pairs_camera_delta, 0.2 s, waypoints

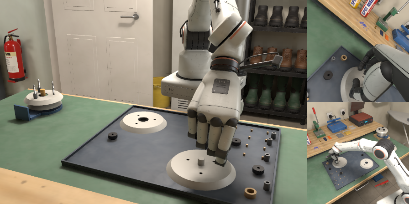R 157 127 730, 0 93 37, -33 35 -88, 15, tips 24 40 154, 24 93 156, 9 61 105, -14 57 93, -30 55 84. Base. Camera 1263, 0 -93 -36

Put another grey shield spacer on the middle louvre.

position x=+43 y=+18 z=-26 rotation rx=-0.4 ry=+3.2 rz=+1.3 grip=-1 thumb thumb_x=+0 thumb_y=+0 thumb_z=+0 index index_x=+0 index_y=+0 index_z=+0 middle middle_x=+0 middle_y=+0 middle_z=-1 ring ring_x=+0 ring_y=+0 ring_z=+0 little little_x=+0 little_y=+0 little_z=+0
